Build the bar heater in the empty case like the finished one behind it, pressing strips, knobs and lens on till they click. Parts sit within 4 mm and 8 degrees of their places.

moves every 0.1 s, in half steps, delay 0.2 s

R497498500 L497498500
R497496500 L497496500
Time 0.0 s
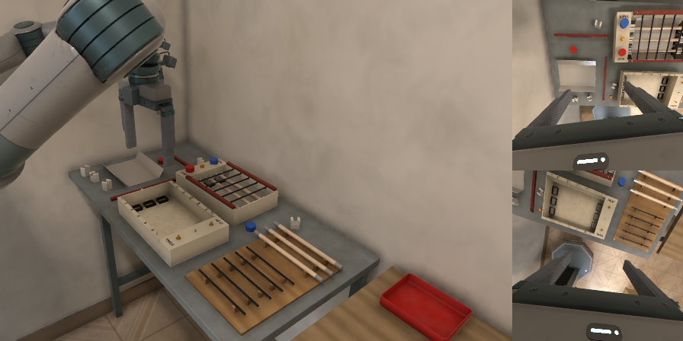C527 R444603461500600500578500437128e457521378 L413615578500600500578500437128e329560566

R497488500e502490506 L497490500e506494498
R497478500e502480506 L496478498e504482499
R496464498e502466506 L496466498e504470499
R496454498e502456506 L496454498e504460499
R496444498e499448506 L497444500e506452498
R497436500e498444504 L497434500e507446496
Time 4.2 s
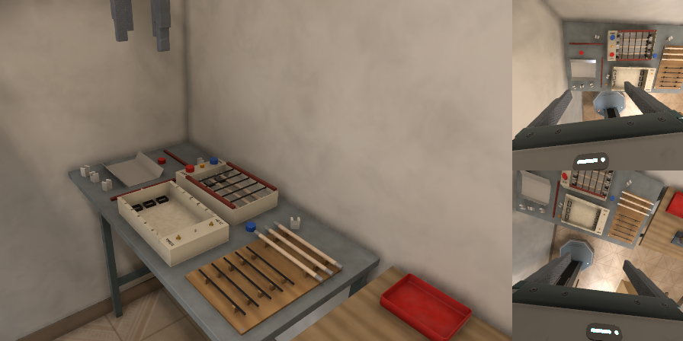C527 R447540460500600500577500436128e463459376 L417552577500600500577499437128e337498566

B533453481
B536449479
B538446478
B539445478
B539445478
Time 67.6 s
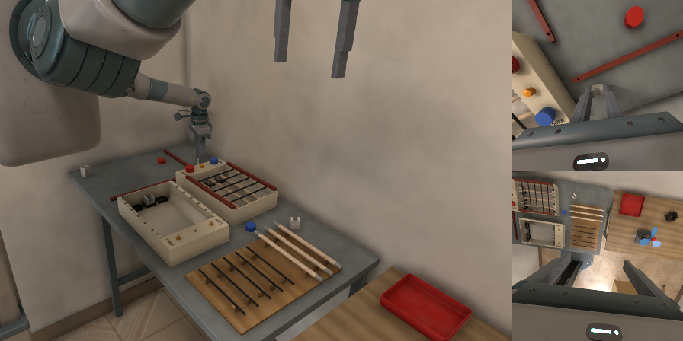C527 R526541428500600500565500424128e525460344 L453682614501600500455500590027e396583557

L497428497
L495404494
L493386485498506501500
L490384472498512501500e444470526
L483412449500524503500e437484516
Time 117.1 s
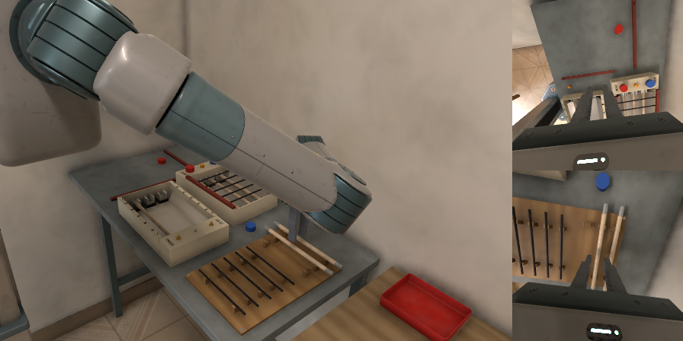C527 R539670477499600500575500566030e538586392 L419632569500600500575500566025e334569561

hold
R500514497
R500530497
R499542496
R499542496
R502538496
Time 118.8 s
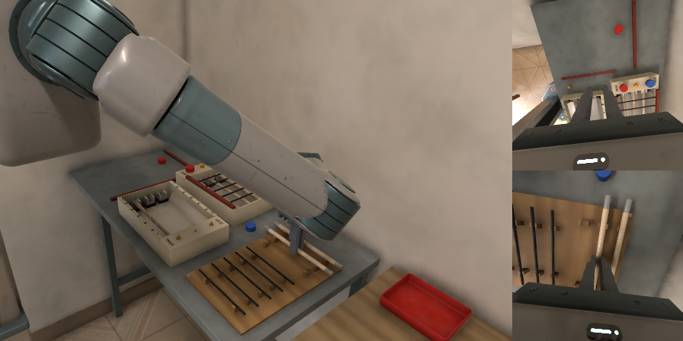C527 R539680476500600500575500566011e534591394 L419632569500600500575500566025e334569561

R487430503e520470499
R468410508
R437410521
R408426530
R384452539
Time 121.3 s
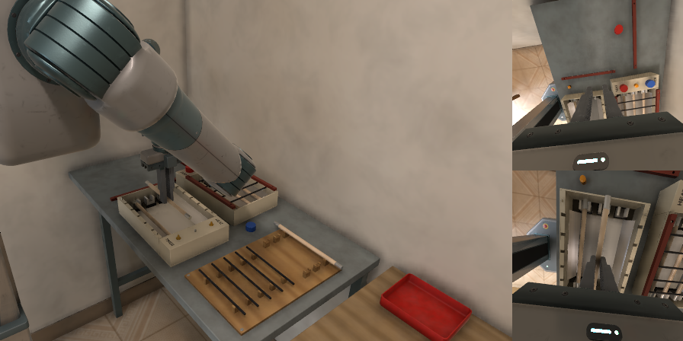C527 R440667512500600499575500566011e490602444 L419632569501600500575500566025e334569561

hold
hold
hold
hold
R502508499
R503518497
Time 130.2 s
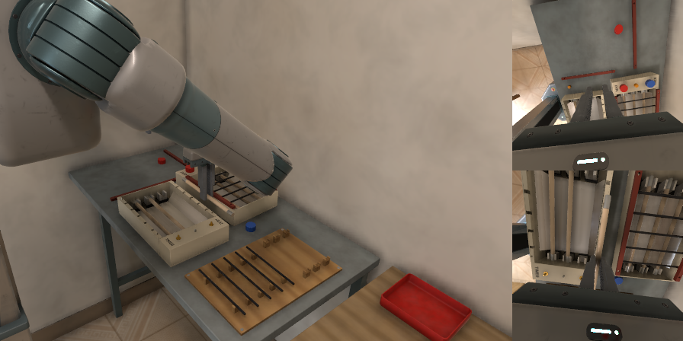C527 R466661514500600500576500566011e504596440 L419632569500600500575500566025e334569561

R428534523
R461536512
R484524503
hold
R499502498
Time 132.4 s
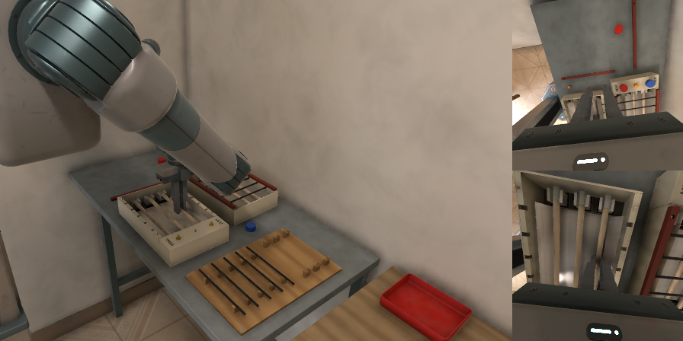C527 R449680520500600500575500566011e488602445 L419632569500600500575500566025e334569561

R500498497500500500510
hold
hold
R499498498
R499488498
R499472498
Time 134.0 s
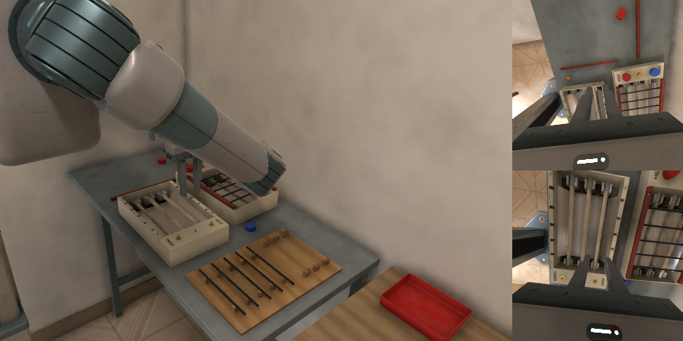C527 R465653502500600501575500566041e510596433 L428635551500600500575499566025e343578559

R589454397499500498505e600452414 L561516376e595526505
R588454396 L563516375e604512510
R586454394498500501506 L563516375e612512506
R588454396e586438400 L563514375e619510502
R588454396498500501505e583428397 L563516375498502501500e625512495
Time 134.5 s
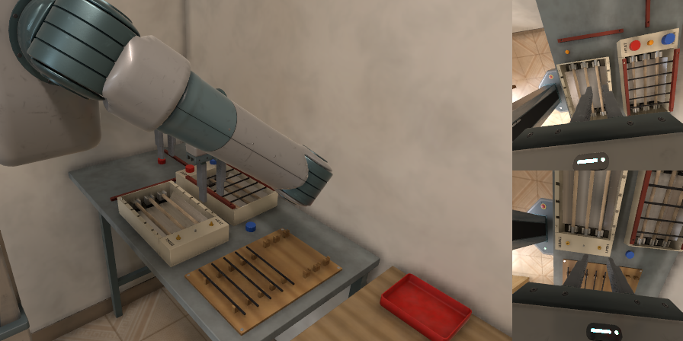C527 R481644483500600501575499566052e530588414 L440638528500600501575499566025e363584560

R588454396 L561516376e629510486
R586454397497500500505 L561516376e631512477
R586454397 L561516376e635506471
R586454400499500498506 L561516376e634510461
R587454399 L561516376e636502457
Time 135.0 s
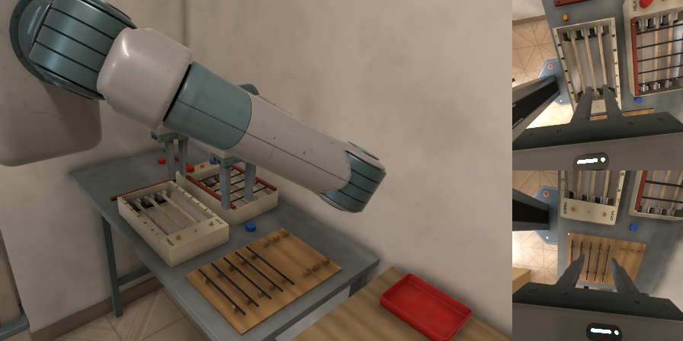C527 R500635462500600500575500566062e545575390 L453642502499600500576500565025e390587556

R586452400500500500505 L561516376e629510442
R586452400 L561516376e628502438
R585454398498500501505 L561516376e623502429
R583454400 L561516379e615506420
R586454400500500500506 L561518379
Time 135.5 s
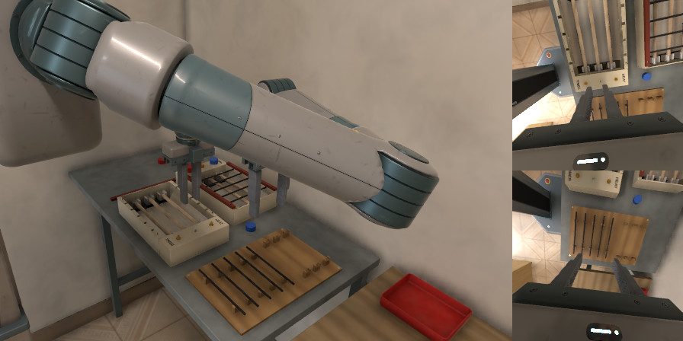C527 R518625441500600501575500566078e549562362 L466646476499600500576500565025e418588544

R584452401 L560522378
R581454404499502498504 L558528379
R578456409 L558536382
R565462422 L555544392
R551470442 L549556402
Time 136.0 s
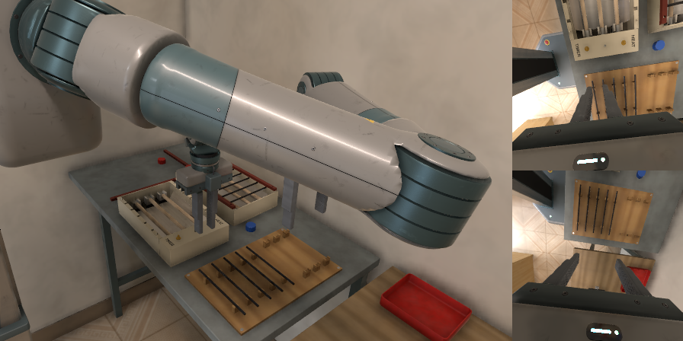C527 R536616420500600500576500565088e545548335 L479652450499600500576501565025e437592523

R529480463 L540566420
L529578437
L518578459
L509566477
L504544489
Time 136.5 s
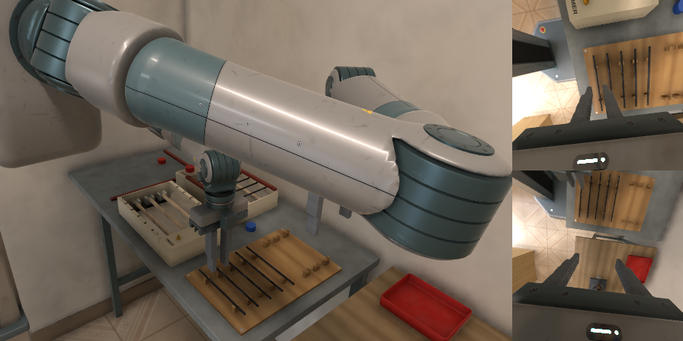C527 R543612412500600500576500565088e542544327 L488668433499600500576501565025e443598506

L500522497
hold
hold
hold
hold
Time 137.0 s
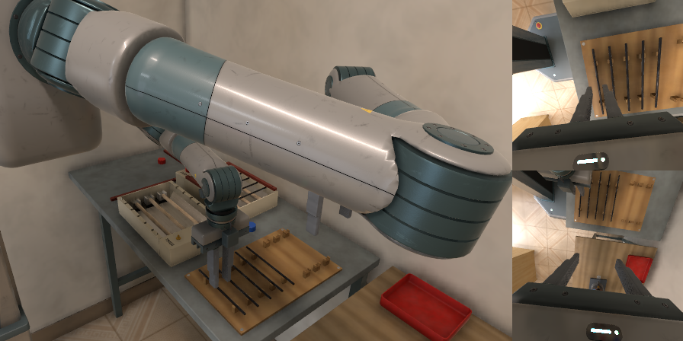C527 R543612412500600500576500565088e542544327 L488672432500600500576500565025e442600504

hold
hold
R495496504 L496498501
L495498504
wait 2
L497498500
hold
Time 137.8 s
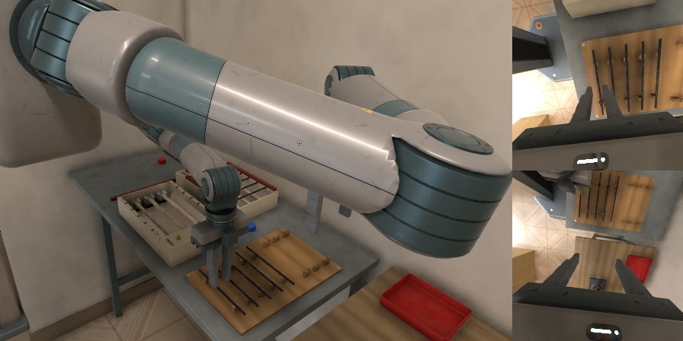C527 R543612412500600500576500565088e542544328 L488672433500600500576500565025e442600504

hold
L498512501
L501526502
L501536502
L500538500
L498534501
L497528500
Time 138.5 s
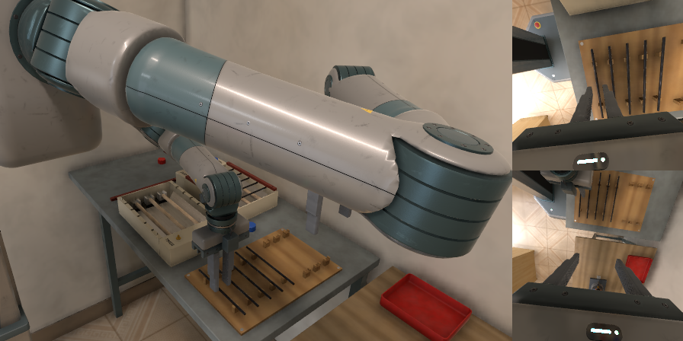C527 R543612412500600500576500565088e542544328 L489678433499600500576500565025e441601503

L498518501
hold
hold
L497498500500498500475
hold
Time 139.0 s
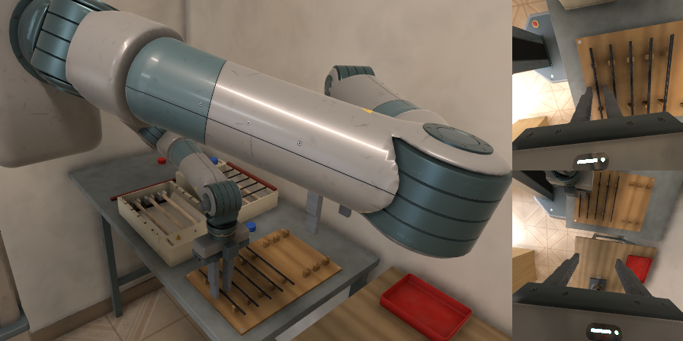C527 R543612412500600500576500565088e542544328 L489681433500600500576500565025e440602502

hold
hold
L497496500
L497482500
L496462501502502499500
L492434509500512500500
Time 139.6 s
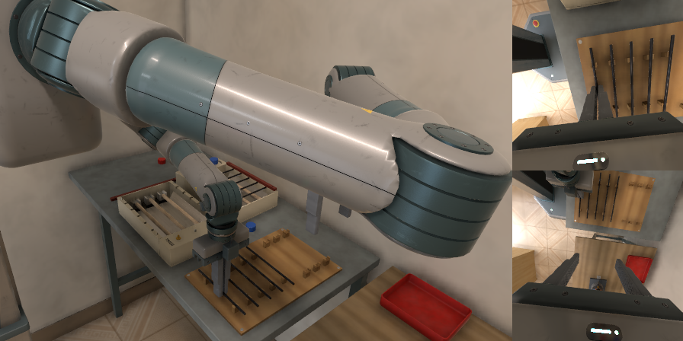C527 R543612412500600500576500565088e542544328 L489681433499600500575500566005e440602502

L485414520500526500500e515466540
L474414540500536500500
L459428557500542500500
L446448573501546502500
L440464584501546502500
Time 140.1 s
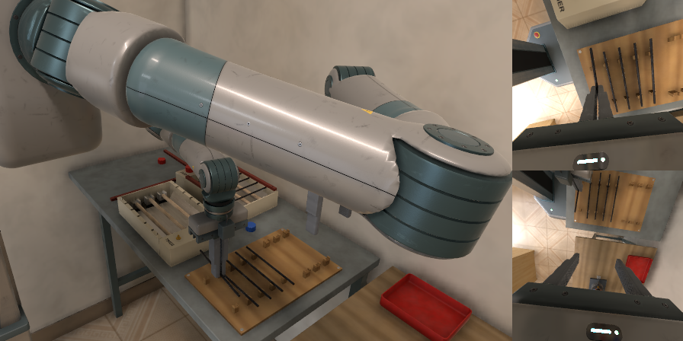C527 R543612412500600500576500565088e542544328 L485666438501600500586500551005e442596511

L433480595501546502500
L428490604501546502500
L423496608501546502500
L423496611500546500500
L421498612501544502500
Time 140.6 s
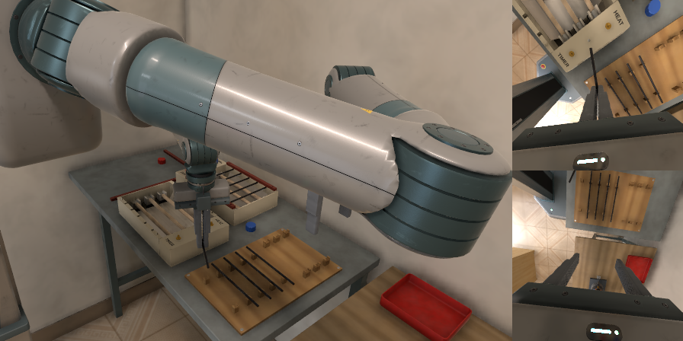C527 R543612412500600500576500565088e542544327 L472661458501600501598499520005e433587533

L420498613501544502500
L421498612501544502500
L421498612501544502500
L423498614500544500500
L421498612500544500500
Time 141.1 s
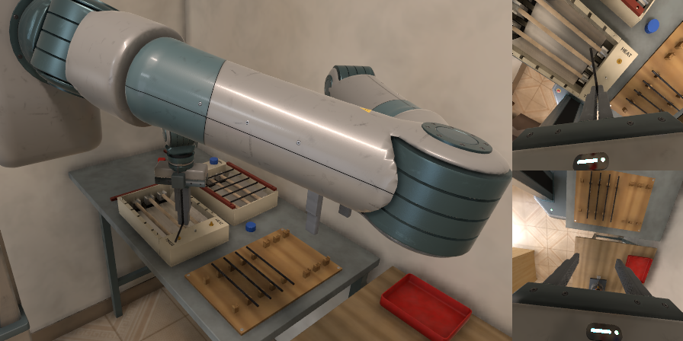C527 R543612412500600500576500565088e542544327 L457661482501600501599499487005e415577553

L420498613500546500500
L421498612501546502500
L421498612501544502500
L423500611501544502500e392430543
L426502605501544502500e398436533
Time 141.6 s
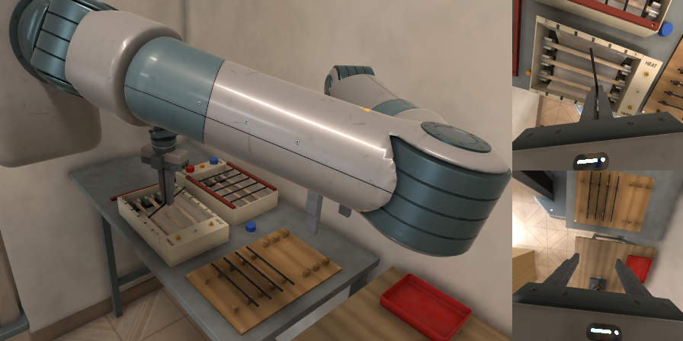C527 R543612412500600500576500565088e542544327 L441661506501600501590499456005e391564568

L434508596501546502500e410442526
L441516583501542502500e425458516
L451526572502536499500e440470509
L464532548502528499500
L477534529502518499500
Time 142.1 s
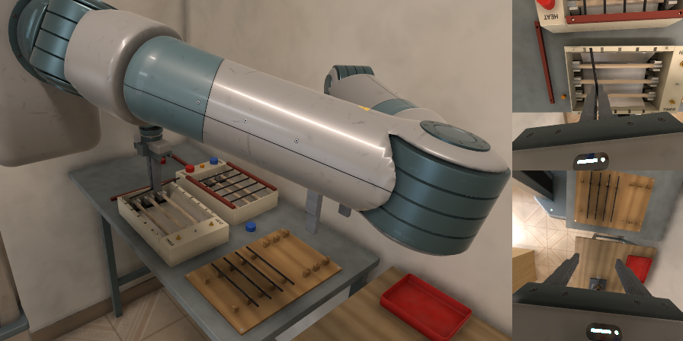C527 R543612412500600500576500565088e542543327 L427664527501600501570500429005e372553573

L491524510501510502500
hold
hold
hold
hold
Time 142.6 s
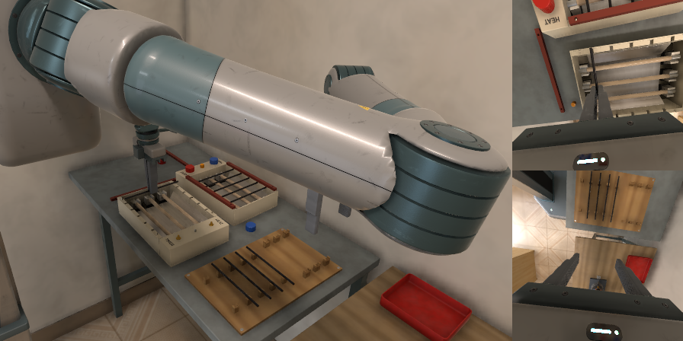C527 R543612412500600500576500565088e542543327 L425668529501600501566501425005e371553573

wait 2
L498508501499500498500
L498518501
L498522501
L497518500
L497510497
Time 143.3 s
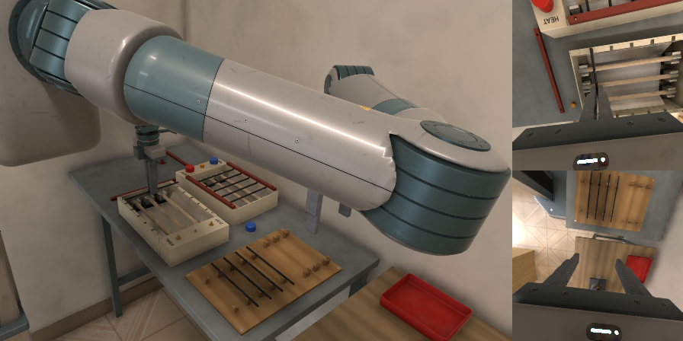C527 R543612412500600500576500565088e542543327 L425671530501600501566500425005e370554573

L493504495
L493504495
L495504497
L499508498498502501500
L500508500
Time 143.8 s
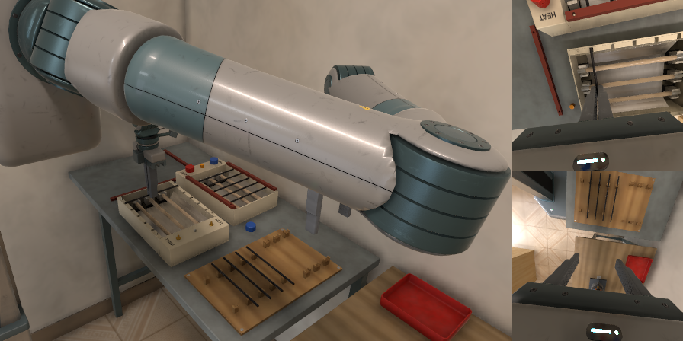C527 R543612412500600500576500565088e542543327 L425672529501600501566500425005e370556572

hold
hold
hold
L499500498500500500513
hold
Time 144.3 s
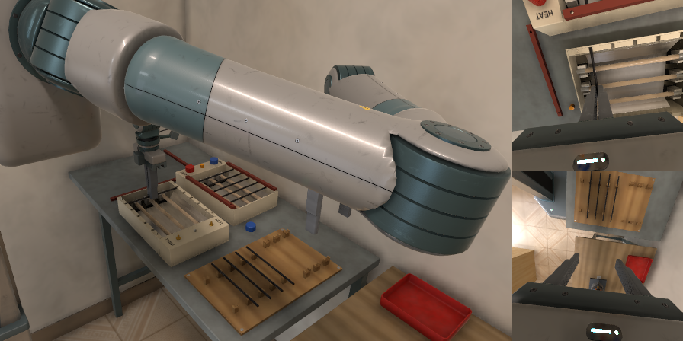C527 R543612412500600500576500565088e542543327 L425674529500600500565500424005e371556572

hold
L497498500
L497496500
L497480500
L500460497500498500500
L513440481500488500500
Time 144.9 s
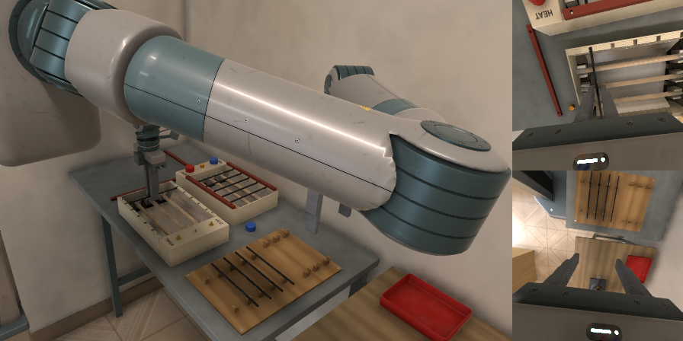C527 R543612412500600500576500565088e542543327 L425674529500600500565500424018e371556572

L531432462500476500500
L545444442500464500500e556502498
L556462427500456500500
L568482413500452500500
L577492399500450500503
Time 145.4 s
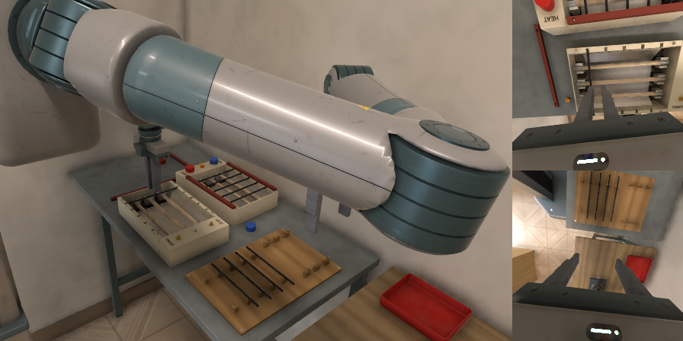C527 R543612412500600500576500565088e542544327 L430663523500600500575500434018e377554573

L584496391500450500500
L587498386500450500500e627564449
L590498386499450498500e625560441
L590498386499450498500
L589498387499450498500
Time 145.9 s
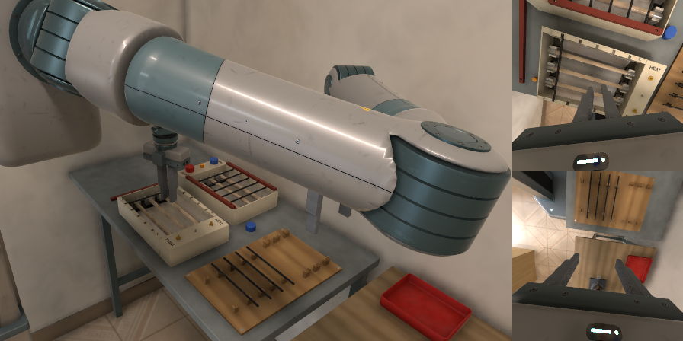C527 R543612412500600500576500565088e542544327 L447661501500600500594501465021e402567564

L589498387500450500500
L587500386500450500500
L589498387500452497503
L589498387500452497500
L589498387500452497500
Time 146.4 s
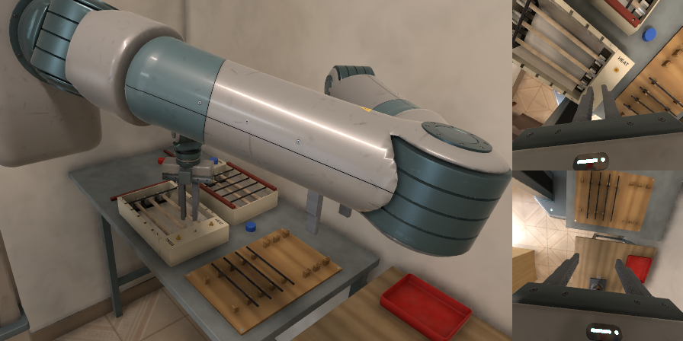C527 R543612412500600500576500565088e542544327 L466661477499600500600501501022e424579546

L585500390499450498500
L581502394499450498500
L574508405499450498500
L565514415500452497500
L558528426500454497500
